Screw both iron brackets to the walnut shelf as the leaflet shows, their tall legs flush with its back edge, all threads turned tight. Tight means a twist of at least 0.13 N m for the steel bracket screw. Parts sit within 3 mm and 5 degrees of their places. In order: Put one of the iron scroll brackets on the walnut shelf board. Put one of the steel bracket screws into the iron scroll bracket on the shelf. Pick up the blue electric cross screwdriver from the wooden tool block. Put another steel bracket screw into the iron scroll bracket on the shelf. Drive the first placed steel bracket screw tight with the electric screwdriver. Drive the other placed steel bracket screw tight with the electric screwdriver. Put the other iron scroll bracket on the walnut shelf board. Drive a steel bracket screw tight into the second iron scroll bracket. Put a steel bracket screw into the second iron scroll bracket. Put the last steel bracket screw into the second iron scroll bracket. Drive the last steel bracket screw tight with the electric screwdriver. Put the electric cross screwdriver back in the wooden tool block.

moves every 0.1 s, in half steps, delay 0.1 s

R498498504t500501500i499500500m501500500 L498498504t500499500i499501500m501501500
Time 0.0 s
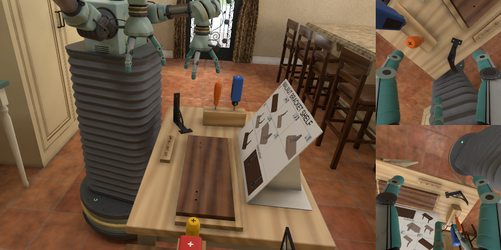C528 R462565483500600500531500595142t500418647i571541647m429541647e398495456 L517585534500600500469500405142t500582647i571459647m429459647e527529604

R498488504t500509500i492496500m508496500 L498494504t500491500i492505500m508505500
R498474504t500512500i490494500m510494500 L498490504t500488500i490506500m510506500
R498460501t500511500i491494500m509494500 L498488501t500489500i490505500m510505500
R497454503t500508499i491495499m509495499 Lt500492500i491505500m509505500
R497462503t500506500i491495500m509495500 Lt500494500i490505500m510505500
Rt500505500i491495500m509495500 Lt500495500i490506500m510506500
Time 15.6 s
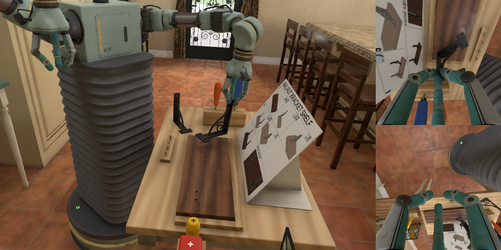C528 R411557441500600500566500575025t500480647i518510647m482510647e341491444 L545597477491600497409490460000t500512646i504497645m495497645e535537548

L505534468489574496500
L504526476492558496500
L503516485493542498500
L501506494497524500500
L500500500
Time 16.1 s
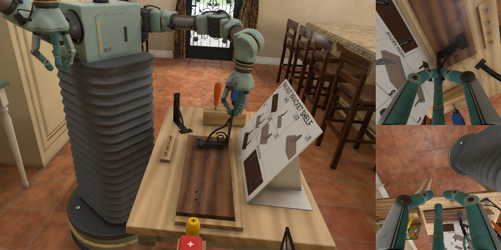C528 R412557441500600500566500575025t500480647i518510647m482510647e341491444 L546603471492600496400492505000t500512646i505497645m495497645e533540542

hold
hold
hold
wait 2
L501496507
hold
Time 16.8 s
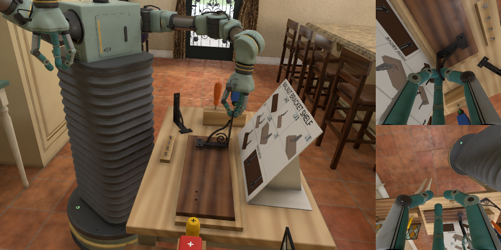C528 R412557441500600500566500575025t500480647i518510647m482510647e341491444 L546604470492600496401492508000t500512646i505497645m495497645e532540541

hold
hold
hold
L499496506
L498498507499502498500
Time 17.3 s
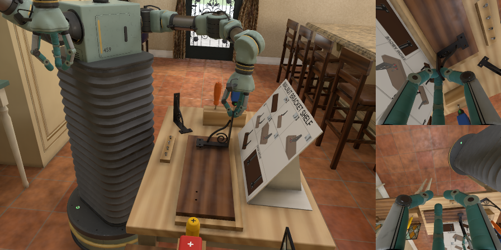C528 R411557441500600500566500575025t500480647i518510647m482510647e341491444 L547604471492600496401492508000t500512646i505497645m495497645e533540542

L498500507
L498500507499504498500
L498500507499502498500
L498500507500502497500
L498502507
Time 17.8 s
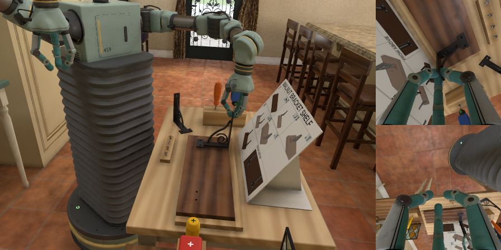C528 R412557441500600500566500575025t500480647i518510647m482510647e341491444 L547605472494600495401494510000t500512646i505497645m495497645e533540543

L499502506
L498502504
L500502503
hold
hold
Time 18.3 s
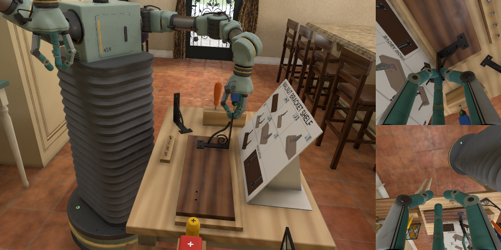C528 R411557441500600500566500575025t500480647i518510647m482510647e341491444 L547606472494600496401495510000t500512646i505497645m495497645e533541543

hold
L498500504t500483491i480512485m520512485
Lt500499500i499500500m501500500
Lt500501500i501499500m499499500
L499500506t500502500i502499500m498499500
Lt500503499i502499499m498499499
Lt500508499i508495499m491495499
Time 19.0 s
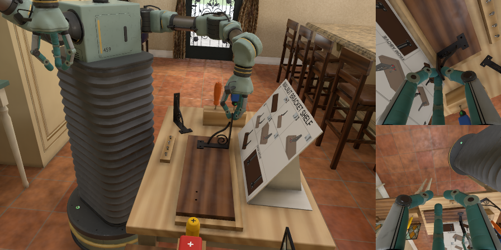C528 R411557441500600500566500575025t500480647i518510647m482510647e341491444 L547606472494600496401494510006t500516647i508495646m493495646e533541543

Lt500508499i509495500m491495500
Lt500504500i508496501
Lt500499500m496498501
Lt500498501
L500484503t500508500i510495500m490494500
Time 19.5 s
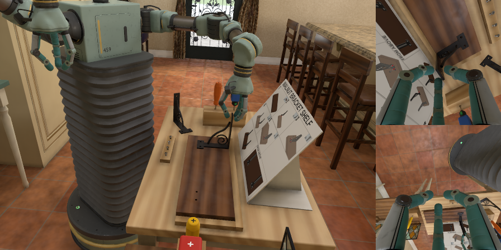C528 R411557441500600500566500575025t500480647i518510647m482510647e341491444 L547606472494600496401494510023t500521646i516490646m484491646e533541543

L500460503t500517500i516491500m483490500
L501434520500488500500
L506420549502468499500t500509500
L513422582504442499500
L520436607506424501500i502499500e537472596
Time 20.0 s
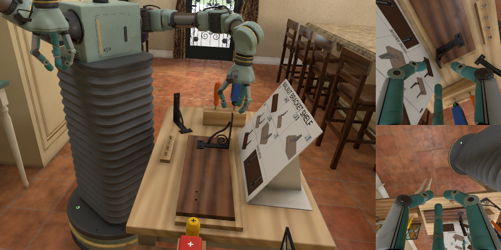C528 R411557441500600500566500575025t500480647i518510647m482510647e341491444 L548594478495600496400495494059t500538646i532482646m467481646e536533550

L522452622506414501500
L524462625506410501500
L522466624506408501500
L522466624506408501500
L522464624507408499500
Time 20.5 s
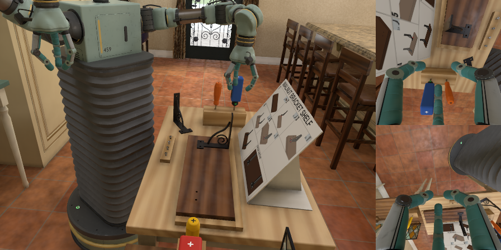C528 R412557441500600500566500575025t500480647i518510647m482510647e341491444 L553586503497600497425496434060t500538646i533481646m467481646e543530575

L522466624507408499500
L521470620504410499500
L520478616503414497500
L517494600503428497500
L512514578504444499500
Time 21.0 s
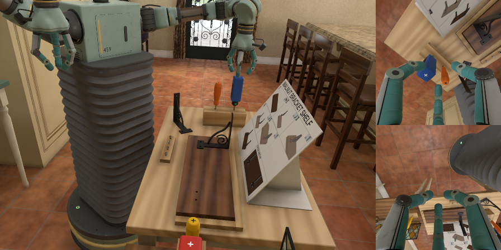C528 R412557441500600500566500575025t500480647i518510647m482510647e341491444 L558581528500600499480499402060t500538646i533481646m467481646e543529598

L508522551503462500500
L503518526
hold
hold
hold
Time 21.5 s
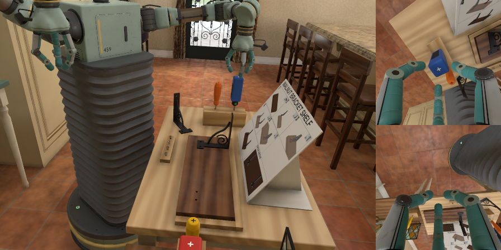C528 R412557441500600500566500575025t500480647i518510647m482510647e341491444 L559584535500600500496500400060t500538646i533481646m467481646e543532603

hold
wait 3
L499498498
hold
hold
hold
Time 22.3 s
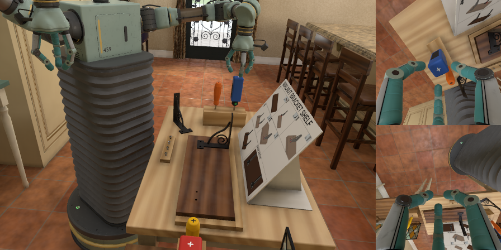C528 R412557441500600500566500575025t500480647i518510647m482510647e341491444 L559584534500600500496500400060t500538646i533481646m467481646e543532603

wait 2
R496498501
R490500498500502497500
R485504494502506496500
R478508489505508493500
R474512487506510492500
R472518484507510489500e461544496
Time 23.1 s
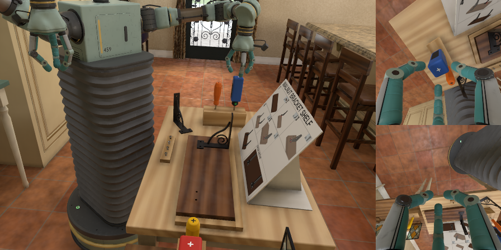C528 R409558440503600502569497573025t500480647i518510647m482510647e336496444 L559584534500600500496500400060t500538646i533481646m467481646e543532603

R470524483507510489500
R470530486508510488500
R473538489511510486500
R478546492514508486500
R489554496516506485500
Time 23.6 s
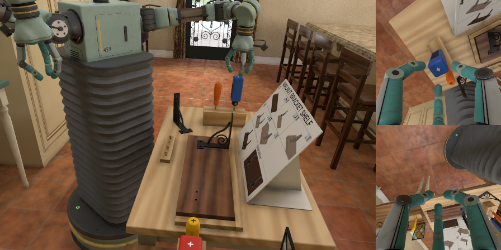C528 R404565437513599508573485567025t500480647i518510647m482510647e326512442 L559584534500600500496500400060t500538646i533481646m467481646e543532603

R498558501516502485500e481604477
R512562508516498485500e492612471
R525564515517492486500e508620462
R540564524517486486500e526618456
R554562531517480486500e545622450
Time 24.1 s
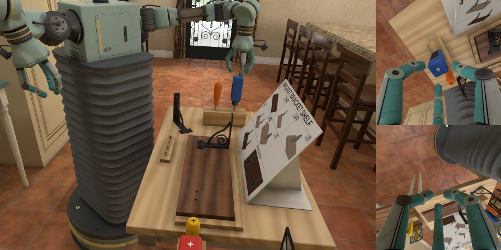C528 R406578437524595521570468564025t500480647i518510647m482510647e324535436 L559584534500600500496500400060t500538646i533481646m467481646e543532603

R566558539514476489500e565614447
R578552548511472491500e582606446
R587542553506466492500e604588444
R592534559502462493500e621572445
R592524559496460495500e629550449
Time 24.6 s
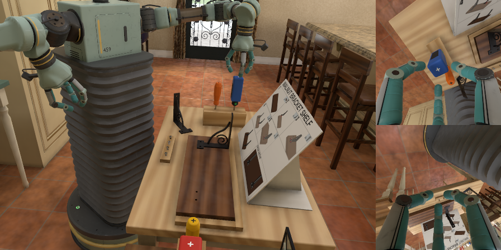C528 R422590446525590535553457573025t500480647i518510647m482510647e342556425 L559584534500600500496500400060t500538646i533481646m467481646e543532603

R589518562492458496500e637532455
R583510561487458500500e636508458
R575506560483458501500e638494467
R567502554478460502500e638478475
R560498549477462503500e627466482
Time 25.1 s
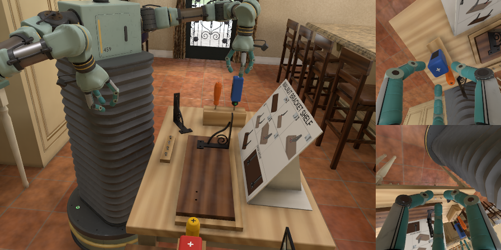C528 R440594459515593534528463589025t500480647i518510647m482510647e370558417 L559584534500600500496500400060t500538646i533481646m467481646e543532603

R551496541474464503500e622456491
R543496534473466504500e611446497 L497496503
R534496529471470506500e603446503
R529494523473474504500e588442506
R524494517474478503500e576448510
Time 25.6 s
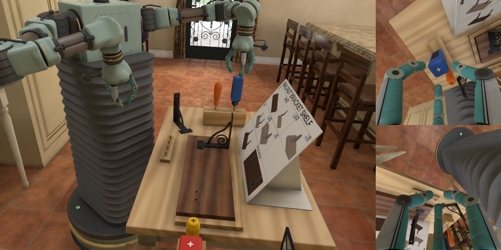C528 R450594466504598518505482598025t500480647i518510647m482510647e394547416 L559584535500600500496500400060t500538646i533481646m467481646e543532603

R519492510477482503500e565450514
R514494507480484504500e554462513
R509494505484488503500e539468510
R505494503488492502500
R501496502493496501500
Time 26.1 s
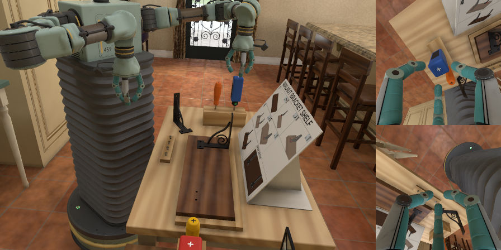C528 R454593467500600502492498600025t500480647i518510647m482510647e404539418 L559584535500600500496500400060t500538646i533481646m467481646e543532603

hold
hold
hold
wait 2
R496498498
hold
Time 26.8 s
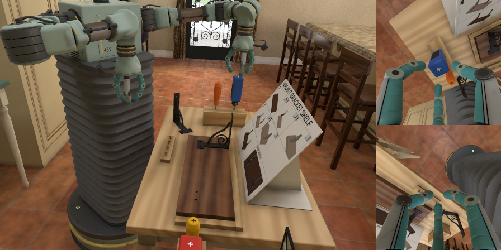C528 R455593467500600500491500600025t500480647i518510647m482510647e405538418 L559584535500600500496500400060t500538646i533481646m467481646e543532603

hold
hold
R501502502500498500500
R517518512500494500500
R539540525500488500500
R561562540500482500500
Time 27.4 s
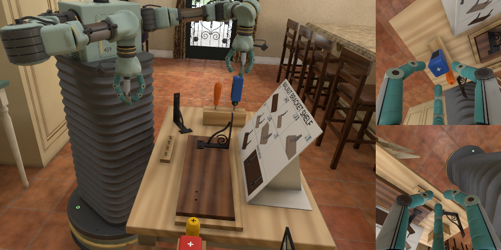C528 R456595468500600500489500599025t500480647i518510647m482510647e408540419 L559584535500600500496500400060t500538646i533481646m467481646e543532603

R576576549500478500500
R584584553499474498500
R586586554499474498500
R584586555499474498500
R584586555502474499500
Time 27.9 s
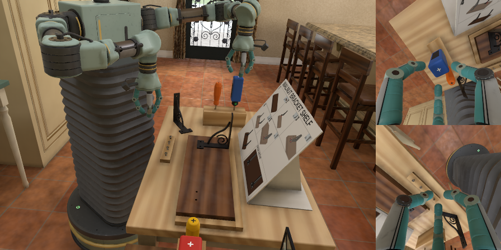C528 R473612478499600500472500596025t500480647i518510647m482510647e429550428 L560584535500600500496500400060t500538646i533481646m467481646e543532603

R579584552500476497500
R569584544500478497500
R549578532500484497500
R528568518
R511544507
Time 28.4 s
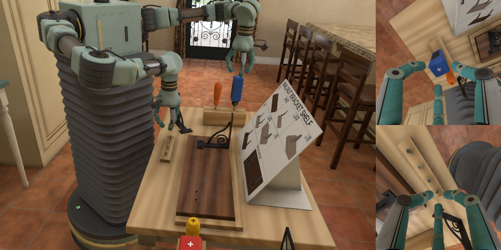C528 R489630488499600500458500591025t500480647i518510647m482510647e441561438 L560584535500600500496500400060t500538646i533481646m467481646e543532603

R501520502
hold
hold
hold
R496504501
R496512501
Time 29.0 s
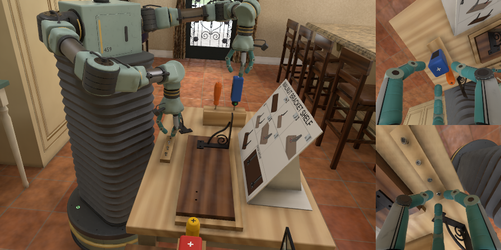C528 R490634488500600500457500590025t500480647i518510647m482510647e441564439 L559584535500600500496500400060t500538646i533481646m467481646e543532603

R496518501
R496518501t500504500i497498500m503498500
R496516501t500505500i496498500m504498500
R496514501t500505500i496497500m504497500
R497510500t500505500i496497500m504497500
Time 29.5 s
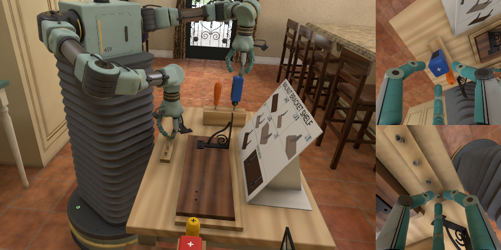C528 R489638488500600500457500590018t500484647i515509647m485509647e441566439 L559584535500600500496500400060t500538646i533481646m467481646e543532603

Rt500505500i496497500m504497500
Rt500505500i495498500m505498500
Rt500505500i495498500m505498500
Rt500501500i499500500m503499500
Rt500503498i495497497m505497497
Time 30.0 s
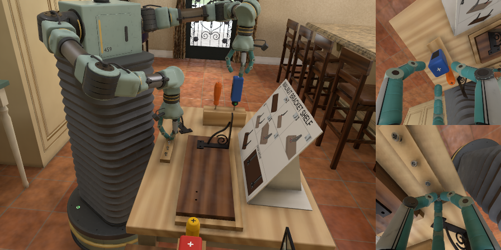C528 R489639488500600500457500590008t500490647i511506648m489506648e441567439 L559584535500600500496500400060t500538646i533481646m467481646e543532603

Rt500505497i492495495m508495495
Rm507496495
Ri493496496
Rt500505497
Rm506497497
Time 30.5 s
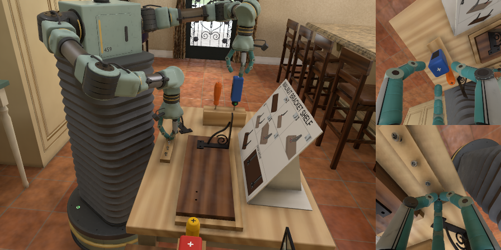C528 R489640488500600500457500590006t500490647i511505647m490505646e441567439 L559584535500600500496500400060t500538646i533481646m467481646e543532603

hold
R497486500
R497468500
R512446496
R534434488
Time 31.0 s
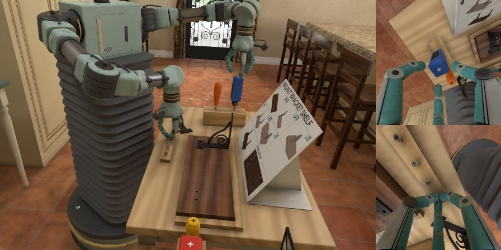C528 R489637488500600500457500590006t500490646i510505646m490505646e441564439 L559584535500600500496500400060t500538646i533481646m467481646e543532603

R562434478498500501500
R584444470
R596460466
R597472464
R590488468
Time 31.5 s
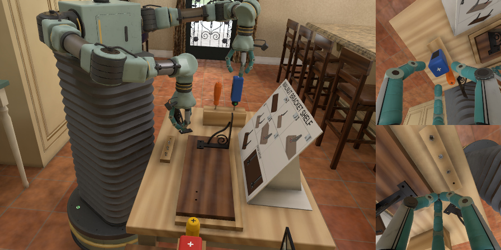C528 R505626483499600500457500590006t500490646i510505646m490505646e449555445 L560584535500600500496500400060t500538646i533481646m467481646e543532603

R578504472
R558522479
R531536487
R511536494
R500524497
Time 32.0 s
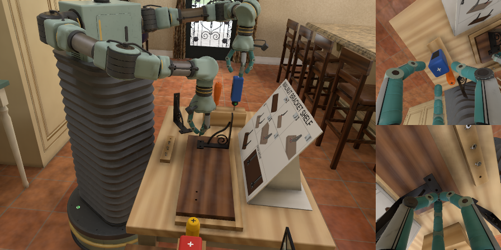C528 R519629478499600500457500590006t500490646i510505646m490505646e455558452 L560584535500600500496500400060t500538646i533481646m467481646e543532603

hold
hold
hold
R498500501
R498502501
R497504500
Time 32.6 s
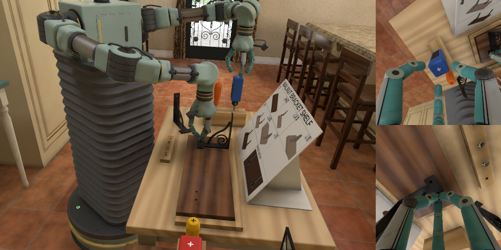C528 R519631477500600499457500590006t500490646i510505646m490505646e455559452 L559584535500600500496500400060t500538646i533481646m467481646e543532603

R497506500
R496506501
R496506501
hold
Rt500504498i492497496
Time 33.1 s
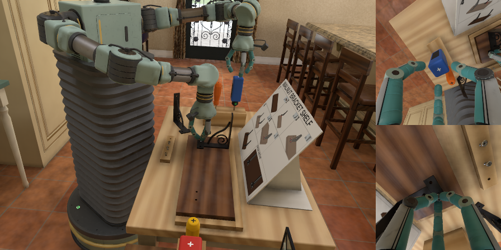C528 R519633477500600499457500590006t500490646i510505646m490505646e455560453 L559584535500600500496500400060t500538646i533481646m467481646e543532603

hold
hold
R497500500
R497502500
R496504498
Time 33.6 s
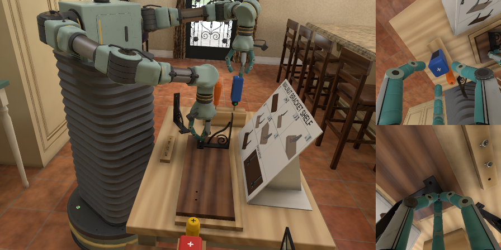C528 R519634477500600499457500590006t500490646i510506646m490505646e455560453 L559584535500600500496500400060t500538646i533481646m467481646e543532603

R496504498
hold
hold
hold
Rt500503499i497498498m503498498 L497510500
Rt500501500i500500501m501500500 L494526499
